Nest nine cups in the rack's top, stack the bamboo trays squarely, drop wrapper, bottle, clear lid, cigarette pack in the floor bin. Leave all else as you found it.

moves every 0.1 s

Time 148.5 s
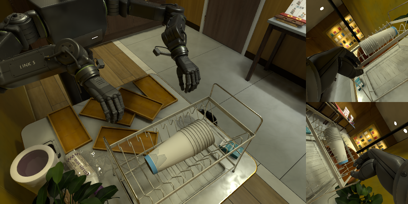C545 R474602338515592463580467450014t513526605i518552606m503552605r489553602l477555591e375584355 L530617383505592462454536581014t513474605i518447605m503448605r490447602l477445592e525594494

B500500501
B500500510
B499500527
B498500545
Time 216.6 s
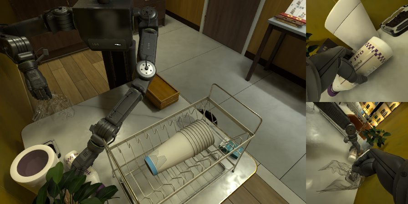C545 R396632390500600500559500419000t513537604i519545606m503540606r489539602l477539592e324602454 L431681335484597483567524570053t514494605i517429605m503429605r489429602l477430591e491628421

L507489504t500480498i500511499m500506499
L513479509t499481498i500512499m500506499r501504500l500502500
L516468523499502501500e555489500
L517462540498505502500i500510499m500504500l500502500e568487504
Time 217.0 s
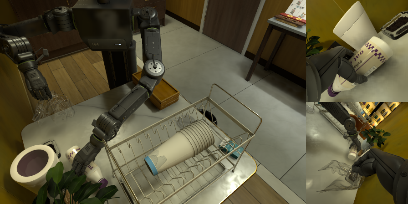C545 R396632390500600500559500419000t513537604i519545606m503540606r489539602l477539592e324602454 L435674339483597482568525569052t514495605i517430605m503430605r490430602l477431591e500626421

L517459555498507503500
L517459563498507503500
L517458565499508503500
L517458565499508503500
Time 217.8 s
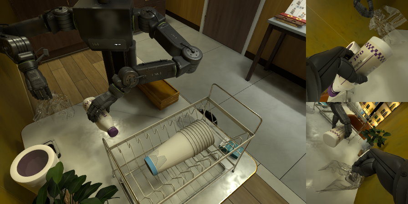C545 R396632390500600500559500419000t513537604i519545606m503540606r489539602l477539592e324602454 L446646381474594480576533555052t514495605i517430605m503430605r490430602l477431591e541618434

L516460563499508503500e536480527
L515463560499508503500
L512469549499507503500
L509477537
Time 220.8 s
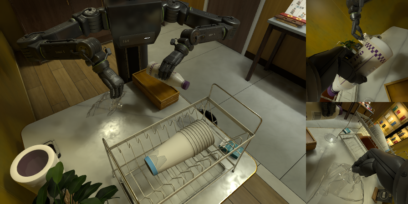C545 R470632394500600500583500444000t513537604i519545606m503540606r489539602l477539592e380602430 L517632425476593471560537571052t513495605i517430605m503430605r490430602l477431591e599610501

B493522537
B496512521
Ll501501500 B499507511
B501510516
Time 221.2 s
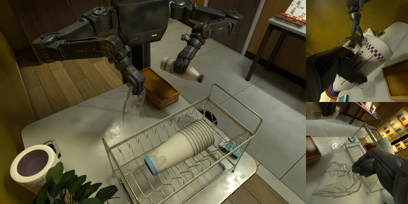C545 R485632398500600500587500450000t513537604i519545606m503540606r489539602l477539592e393602427 L530632433478593469554537575052t513495605i517430605m504430605r489430602l476431592e606611514

B503518528
R505498503 B503521533
B502515523
L500499502 B501506509
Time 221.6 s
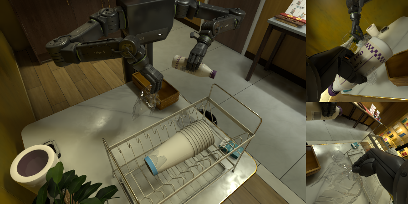C545 R505632402499600500591501458000t513537604i519545606m503540606r489539602l477539592e409602423 L547633440480593468547538580052t513495605i517430605m504430605r489430602l477431592e614610527

B500501502
B500500502
B500502504
B501504506
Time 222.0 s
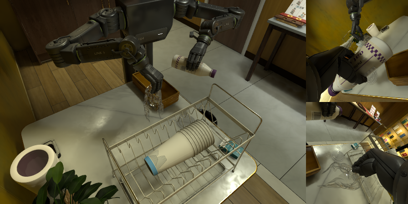C545 R503632401500600500591500458000t513537604i519545606m503540606r489539602l477539592e410602422 L545632440482593468547537580052t513495605i517430605m504430605r489430602l477431592e615610528

B501506508
B501506510
B501507511
B501507512
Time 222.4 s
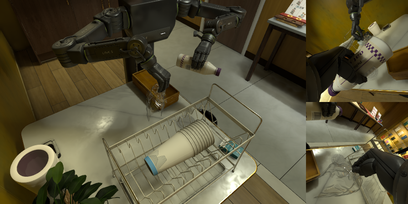C545 R511632403500600500592500461000t513537604i519545606m503540606r489539602l477539592e416602421 L551632443482593467545537581052t513495605i517430605m504430605r489430602l477431592e617610533

B501508513
B501509514
B501510515
B502510516
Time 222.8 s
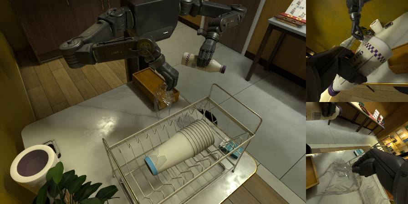C545 R519632406500600500594500465000t513537604i519545606m503540606r489539602l477539592e424602420 L558632447484593467541537583052t513495605i517430605m504430605r489430602l477431592e621610539

Lt500480498m500504500 B502510516
B501510516
B501511517
B502511517
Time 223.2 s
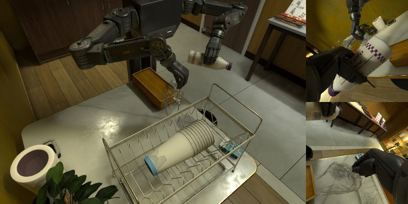C545 R530632409500600500595500469000t513537604i519545606m503540606r489539602l477539592e434602418 L567632452485593466537537585052t513495605i517430605m504430605r489430602l477431592e624610548

B502511517
B501510517
B501510516
B501510515
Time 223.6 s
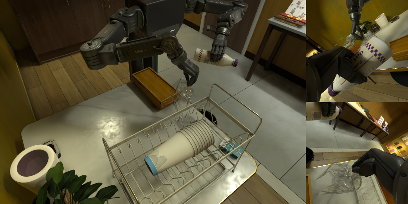C545 R540632413500600500597500474000t513537604i519545606m503540606r489539602l477539592e444602418 L575632458487593465533537587052t513495605i517430605m504430605r489430602l477431592e627610556

B502509515
B502509515
B501508513
B501508512
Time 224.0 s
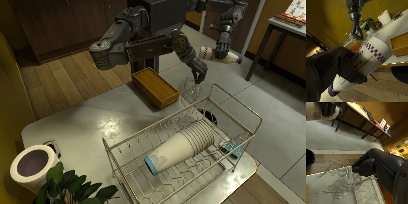C545 R549632417500600500598500479000t513537604i519545606m503540606r489539602l477539592e452602417 L582632463488593465529537588052t513495605i517430605m504430605r489430602l477431592e630610564

B501507511
B501506509
B500505508
B500504506
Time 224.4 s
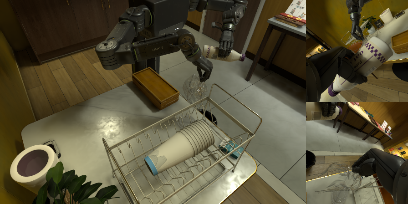C545 R555632420500600500598500481000t513537604i519545606m503540606r489539602l477539592e458602417 L586632467490593464526537589052t513495605i517430605m504430605r489430602l477431592e631610569

B501503505
hold
B500501502
hold
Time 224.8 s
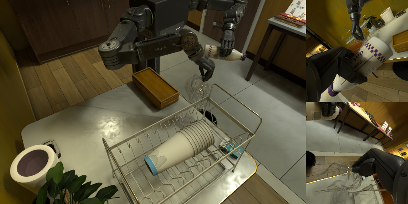C545 R557632421500600500598500482000t513537604i519545606m503540606r489539602l477539592e460602417 L588632468490593464525537589052t513495605i517430605m504430605r489430602l477431592e632610571

B500501501
B500501502
B500502504
B501503505
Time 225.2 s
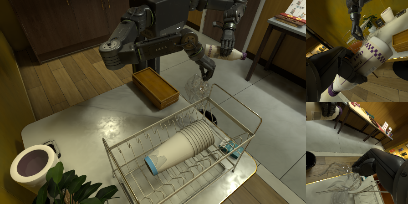C545 R558632421500600500599500483000t513537604i519545606m503540606r489539602l477539592e462602417 L588632469490593464525537589052t513495605i517430605m504430605r489430602l477431592e632610572

B501504506
B501505507
B501505508
B501505508
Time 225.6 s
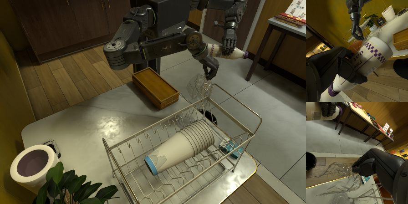C545 R562632423500600500599500485000t513537604i519545606m503540606r489539602l477539592e466602417 L592632472491593464523537590052t513495605i517430605m504430605r489430602l477431592e633610575

B500505508
B500505508
B501505508
B501505507
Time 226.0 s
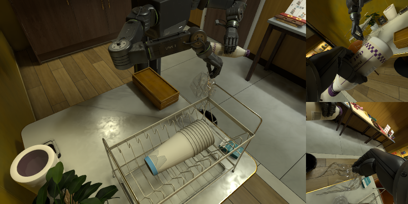C545 R567632426500600500599500487000t513537604i519545606m503540606r489539602l477539592e471602418 L595632475492593464521537590052t513495605i517430605m504430605r489430602l477431592e634610580

B501504507
B501504506
B500503505
B500503504
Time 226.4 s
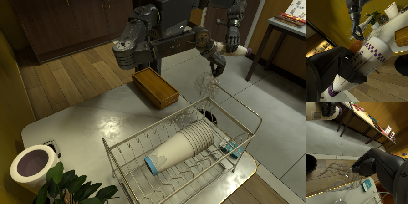C545 R570632428500600500599500489000t513537604i519545606m503540606r489539602l477539592e474602418 L598632478492593464519537591052t513495605i517430605m504430605r489430602l477431592e635610583

B500502503
B500501502
hold
hold
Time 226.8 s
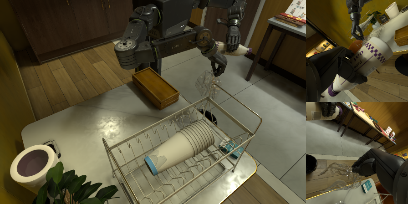C545 R571632429500600500599500490000t513537604i519545606m503540606r489539602l477539592e475602418 L598632479493593464519537591052t513495605i517430605m504430605r489430602l477431592e635610584

hold
hold
hold
hold
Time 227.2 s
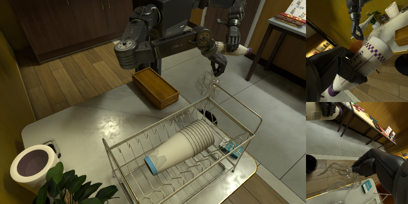C545 R571632429500600500599500490000t513537604i519545606m503540606r489539602l477539592e475602418 L598632479493593464519537591052t513495605i517430605m504430605r489430602l477431592e635610584

R502505511500498500500 L499487501500499500500
R506511523500497500500 L500473501500498500500
R512519540500494500500 L503453502500496500500
R516526553500492500500 L508440504500495500500
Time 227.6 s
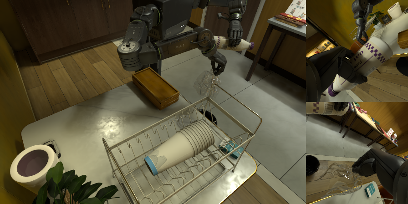C545 R574636437500600500600500494000t513537604i519545606m503540606r489539602l477539592e478603418 L599622479494593464516537592052t513495605i517430605m504430605r489430602l477431592e635607583

R519531562500490500500t507539472 L522436509500494500500
R520533566500490500500 L537441515500493500500
R521533568500490499500e547520504 L553457521499493500500
R521533568500490499500 L564473524499493500500
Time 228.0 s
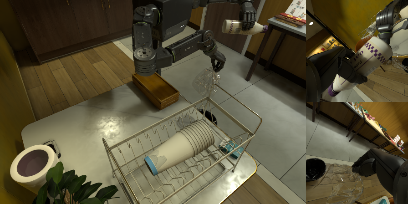C545 R581648460500600500600500506000t513537604i519544606m503540606r489539602l477539592e492610418 L613604484497593463509537592052t513495605i517430605m504430605r489430602l477431592e635599587

R520533568500489500500 L570487526500493500500
R520534567501489500500 L573495527500493500500e492499529
R519536566501489500500 L573498527500494499500
R519539564501489499500 L573499527500494499500
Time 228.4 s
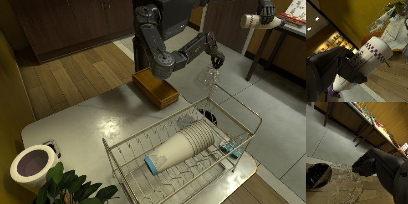C545 R588660482499600500598501519000t513537604i519544606m503540606r489539602l477539592e510619423 L638602493499593463502537593052t513495605i517430605m504430605r489430602l477431592e632599598

R517546559500489499500 L571499526500494499500t498480498i501509500m499504499r500504499l501502500
R515553552500489499500 L568500525500494499500
R512561542500488499500e522534528 L555500520500495499500
R509567532501488499500e513532525 L540500515500496499500
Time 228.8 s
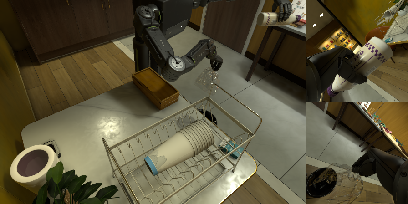C545 R594679500499600500595501532000t513537604i519544606m503540606r489539602l477539592e523631434 L661602501501593462496538593052t513495605i518430606m503430605r489430602l478431591e631600600

R505573520500488499500 L522499508
R502576511500489499500 L509499503
R499577504500489499500
R498578501500490500500 L499499500
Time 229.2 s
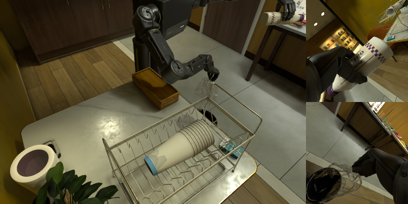C545 R595705505500600500590500544000t512537604i519544606m503540606r489539602l477539592e524641441 L665602502502593462495538593052t513495605i518430606m503430605r489430602l478431591e631600599

R498579499500490500500e504521522
R498578498500490500500
R498576497500490499500
R498572497500491499500
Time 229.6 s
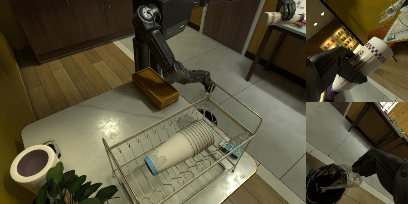C545 R595731505499600500583501555000t512538604i519544606m503540606r489539602l477539592e526648450 L665602503503593463495537593052t513495605i518430606m503430605r489430602l478431591e631600599

R499559497500493499500t507539472
R500543496500495499500
R501523497
R500510497e505501509
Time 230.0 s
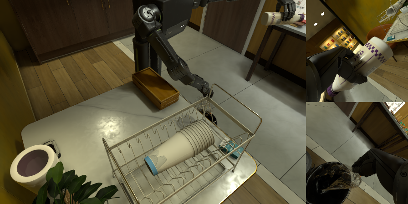C545 R595746504500600501580500560000t512538604i519544606m503540606r489539602l477539592e533650459 L665602503503593463495538593052t513495605i518430606m503430605r489430602l478431591e631600599

Re500502503
hold
hold
hold
hold
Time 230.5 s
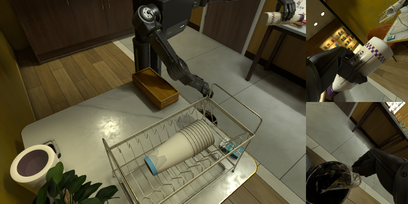C545 R595746504500600500580500560000t512538604i519544606m503540606r489539602l477539592e532651460 L665602502503593463495538593052t513495605i518430606m503430605r489430602l478431591e631600599

R499499500
hold
Lr501504500l499502500
R499500500
R502505499500499500500e508498508
R506510497e515497515
R511512495499500499500e509504520
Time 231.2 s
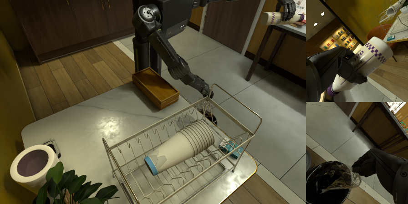C545 R596748504499600501580500560000t512538604i519544606m503540606r489539602l477539592e534651462 L665602502503593463495538593052t513495605i518430606m503430605r490430602l477431591e631600599

R511511494e498513521
R505508496e493514515 Li499510500m501504500
R500505498500500500500e494509509
Re498504503
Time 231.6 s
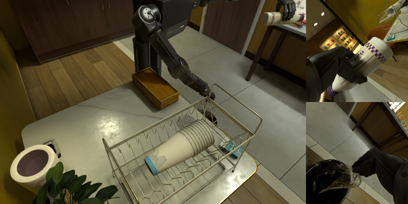C545 R599751502500600500580500560000t512538604i519544606m503540606r489539602l477539592e534654467 L665602502503593463495538593052t513495605i517430606m503430605r490430602l477431591e631600599

hold
hold
hold
hold
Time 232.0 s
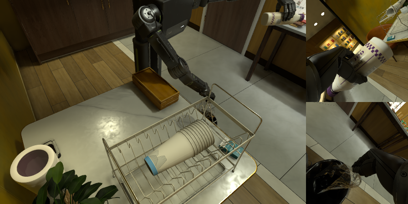C545 R599752502500600500580500560000t512538604i519544606m503540606r489539602l477539592e534654467 L665602502503593463495538593052t513495605i517430606m504430605r490430602l477431591e631600599

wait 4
Li500510499m500504499l501502501
hold
hold
R499498500 Ll501500500
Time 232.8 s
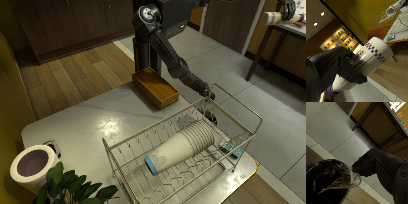C545 R599752502500600500580500560000t512538604i519544606m503540606r489539602l477539592e534654467 L665602502503593463495538593052t513495605i517430606m503430605r490430602l477431592e631600599

R499497500t505531481i497481491m501493495r499506502l498505501
Rt501501498i499506500m500515501r498523504l495520503
R498497500t500469502i500527501m500534501r500537501l499531500e497501499
R498497500t501459501i499531500m501533500r501529499l502532496e495503499
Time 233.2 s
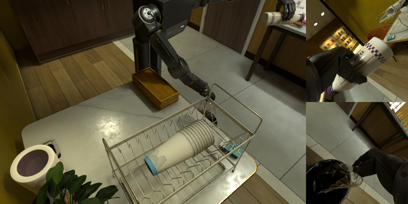C545 R599751502500600500580500560009t512533604i518553607m501556607r487561605l472559595e534654467 L665602502503593463495538593052t513495605i517430606m503430605r490430602l478431592e631600599

R498496501t501463500i499529498m502524498r502516498
R499496501t500483498i499514498m502512498r501509498l502510497
R499495501l501507497e497501497 Lt500480498l499501500
R499486500l500506498e497496488
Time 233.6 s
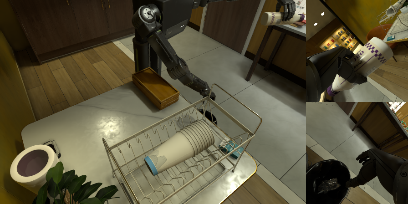C545 R599750502500600500580500560070t513498605i517580606m503580605r489580603l477577591e533654466 L665602502503593463495538593052t513495605i517430606m503430605r490430602l478431592e631600599

R498474500e495491477
R498456500e491485465
R499441500e487482459
R499429500501501499500
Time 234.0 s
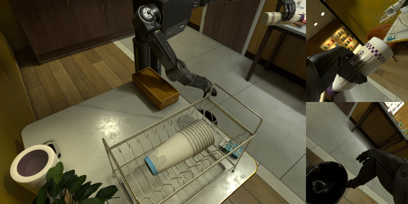C545 R599738502500600500580500560071t512498604i517581606m504581605r489581602l477581589e530650456 L665602502502593463495538593052t513495605i517430606m503430605r490430602l477431592e631600599

R499424500501503499500
R498423500502505498500
R498423500502507497500 L497500499
R498423499503508496500 L492507496501499503500
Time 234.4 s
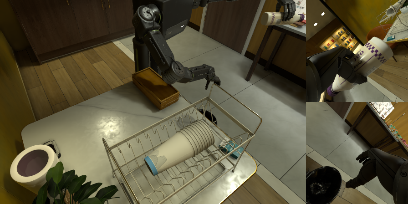C545 R599712502502600501583497556071t512498604i517581606m504581605r489581602l477581589e524644444 L665602502502593462495538593052t513495605i517430606m503430605r490430602l477431592e631600599

R498423499503509496500e491480478 L485517491501498506500
R496423495503510496500e492478479 L476530485501496511500
R494425491503511495500e491477479 L468541479501495514500
R491428482503511495500 L462549475502494517500
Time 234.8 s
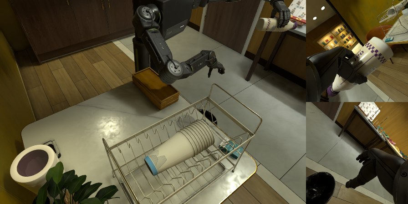C545 R598686501508600504589491545071t512498604i517581606m504581605r489581602l477581589e520637436 L658611498494593464487535593052t513495605i517430606m503430605r490430602l477431592e631602600

R487431473503511495500 L459553473503494518500
R483437463503511495500 L457554473503493518500e503513489
R480442455502511495500 L457555473503493518500e503514488
R479445451502510495500 L457554474503493518500e504515483
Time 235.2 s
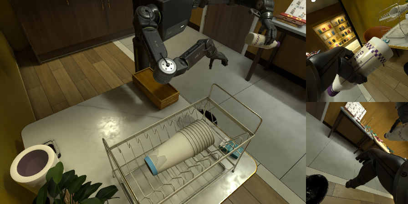C545 R594663489516599505593483532071t512498604i517581606m504581605r489581602l477581589e511628427 L644630489477591466473528592052t513495605i517430606m503430605r490430602l477431592e632607597

R478447449502510495500 L458555473503493518500
R478447449502510496500 L458555474504493518500
R478448449501510496500 L458555474504492517500
R478447449501510495500 L458557477504492516500
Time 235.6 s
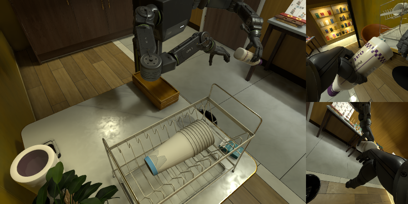C545 R587645472522597505595477520071t512498604i517581606m504581605r489581602l477581589e495618420 L629649479461586467460517590052t513495605i517430606m503430605r490430602l477431592e633614590

R479447448501510495500 L460559480504493515500
R479447449501511495500 L463562486503494514500
R479448449501511495500 L466564491503495512500
R479448449500511495500e460473502 L470567499503495509500
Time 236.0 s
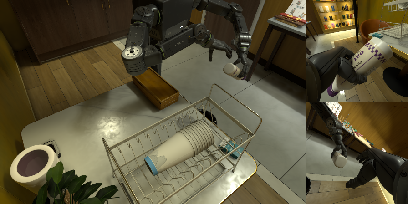C545 R581627454529596503595471508071t512498604i517581606m504581605r489581602l477581589e480608418 L616670473449579467452505587052t513495605i517430606m503430605r490430602l477431592e631625583

R479448450500510494500 L473568505502496506500
R479448451500510494500 L477570512501497504500
R481451454500510495500 L480570517
R484460462500508496500 L483569520
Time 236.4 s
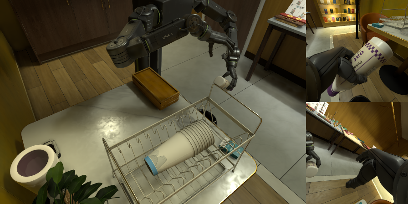C545 R574610436535594499594465496071t512498604i517581606m504581605r489581602l477582589e468600420 L608694476445576466448500586052t513495605i517430606m503430605r490430602l477431592e626637582

R488470472499506497500 L485569523501500500500
R493483485 L486569524
L486570524
R499498499500501500500 L486570524
